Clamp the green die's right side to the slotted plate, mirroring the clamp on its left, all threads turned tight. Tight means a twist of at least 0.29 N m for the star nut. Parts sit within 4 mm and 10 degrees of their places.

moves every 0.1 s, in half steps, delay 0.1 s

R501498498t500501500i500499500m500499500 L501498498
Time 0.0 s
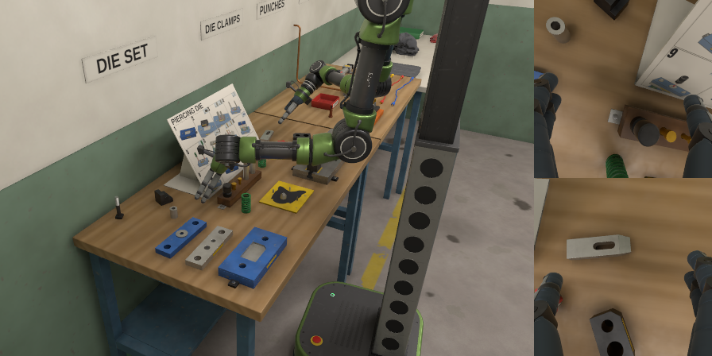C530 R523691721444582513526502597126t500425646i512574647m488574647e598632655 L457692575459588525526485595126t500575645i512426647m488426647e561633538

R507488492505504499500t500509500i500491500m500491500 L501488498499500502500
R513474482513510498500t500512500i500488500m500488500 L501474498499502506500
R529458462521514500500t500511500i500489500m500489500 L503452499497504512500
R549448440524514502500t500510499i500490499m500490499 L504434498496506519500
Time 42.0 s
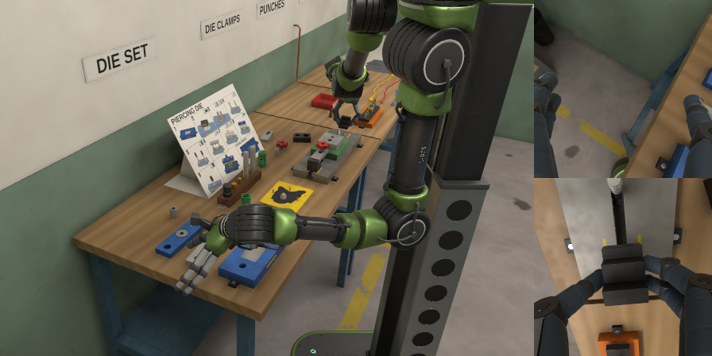C530 R587692710498600495410500544033t500476644i512527646m488527647e571625635 L459676457433574498496500600126t500575645i512426647m488426647e579648465

hold
hold
R502496497
R500496496
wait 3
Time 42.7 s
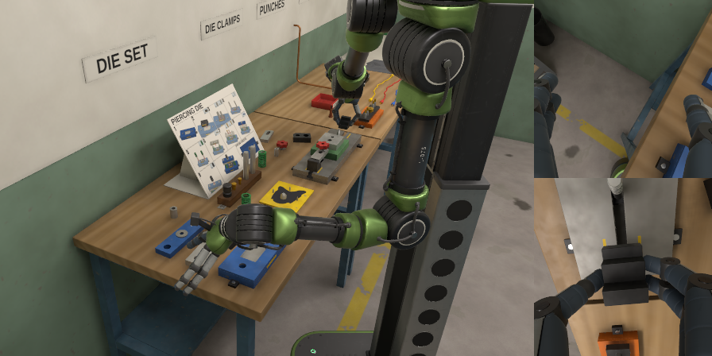C530 R587692710498600495410500544033t500476644i512527646m488527647e571625635 L459676457433574498496500600126t500575645i512426647m488426647e579648465

R505512496498500503500
R505530496497500505500
R505538496497500505500
R504534498
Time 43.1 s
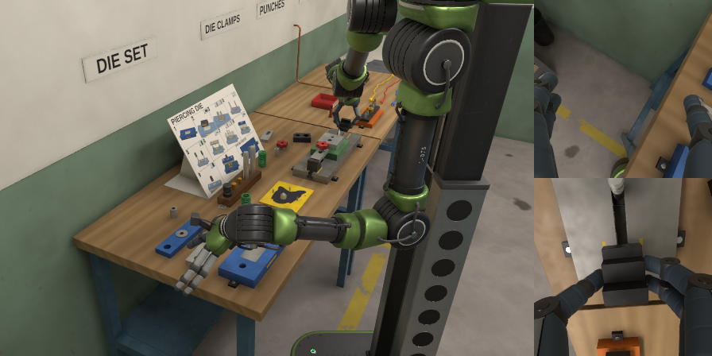C530 R587697710496600493410499544033t500476644i512527646m488527647e572624636 L459676457433574498496500600126t500575645i512426647m488426647e579648465

R501524498499500502500
R501516498
R501506498
R501502498t500517494i500483495m500483495
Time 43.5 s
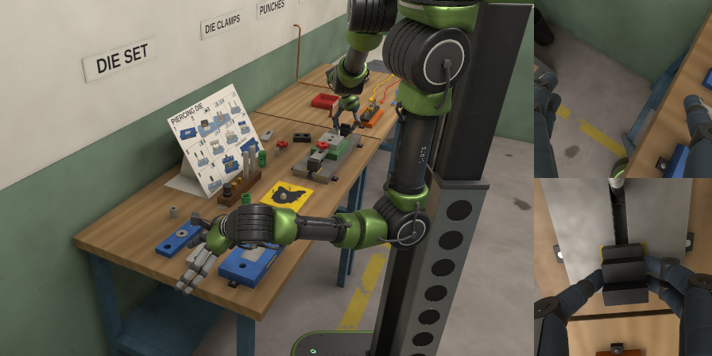C530 R587701710495600493410499544033t500476644i512527646m488527647e572622638 L459676457433574498496500600126t500575645i512426647m488426647e579648465

Rt500506499i500494499m500494499
Rt500499500i500501500m500501500
Rt500498500i500502500m500502500
Rt500497500i500503500m500503500
Rt500497500i500504500m500504500
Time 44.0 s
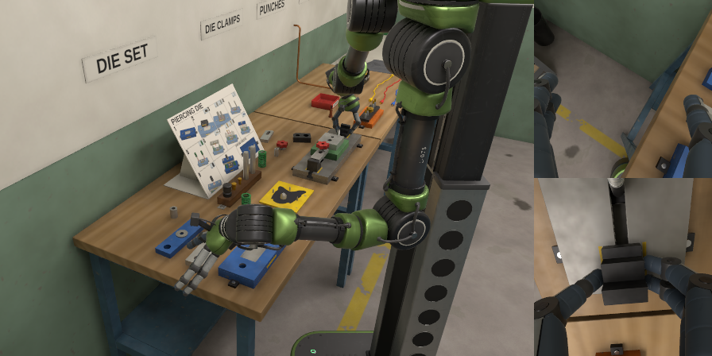C530 R587701710495600493410499544039t500472645i512529647m488529647e572622639 L459676457433574498496500600126t500575645i512426647m488426647e579648465

R502498497t500492500i500506500m500506500
hold
Ri500503500m500503500
Rt500498501
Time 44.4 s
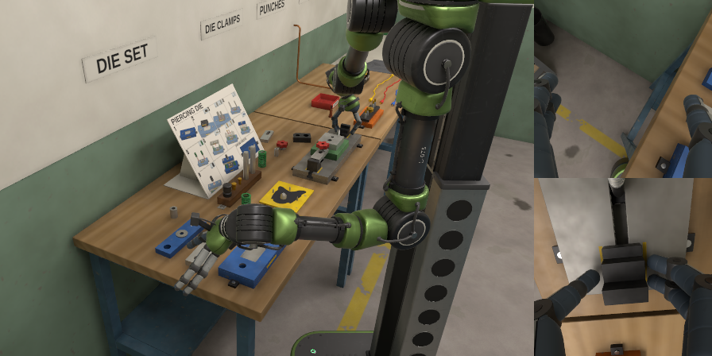C530 R587701710495600493410499544051t500465645i512534647m488534647e572622638 L459676457433574498496500600126t500575645i512426647m488426647e579648465

hold
hold
R503472502503500499500
R506446510508496498500t500498500i500502500m500502500
R514430531525486489500
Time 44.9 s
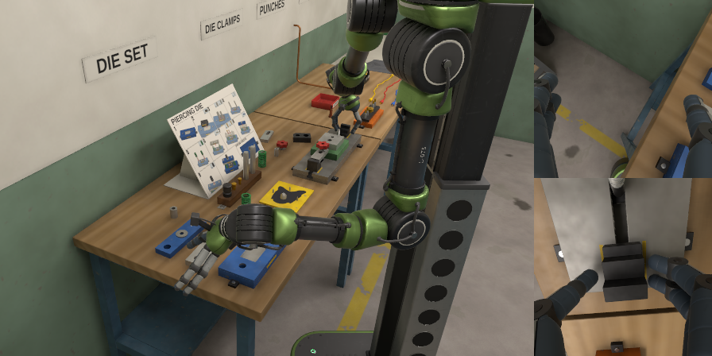C530 R588698711496600495410498544053t500464646i512534647m488534647e572624637 L459676457433574498496500600126t500575645i512426647m488426647e579648465

R523430553540476479500
R524434565550466469500
R522438569553460464500
R513440568551456460500
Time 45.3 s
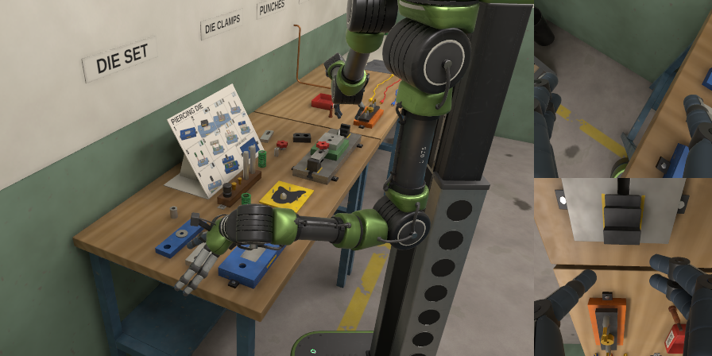C530 R592686722510597522404504527056t500463646i512536647m488536647e570631628 L459676457433574498496500600126t500575645i512426647m488426647e579648465

R504440565549452459500
R491436562546450457500
R479436560541446457500
R464434558535444456500
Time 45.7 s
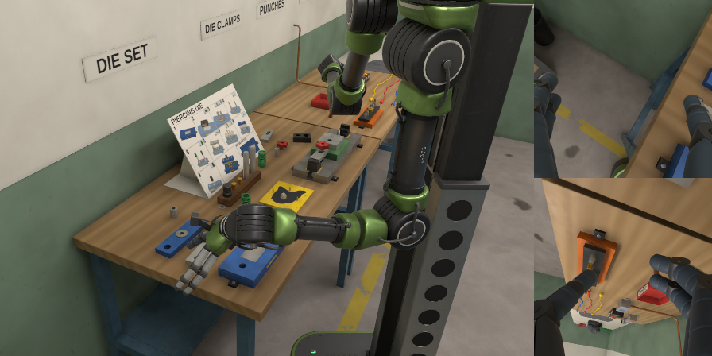C530 R591675735521583552403525500056t500463646i512536647m488536647e567636619 L459676457433574498496500600126t500575645i512426647m488426647e579648465

R450436554533444455500
R434440549531442455500
R421446544526440455500
R407452540521438457500
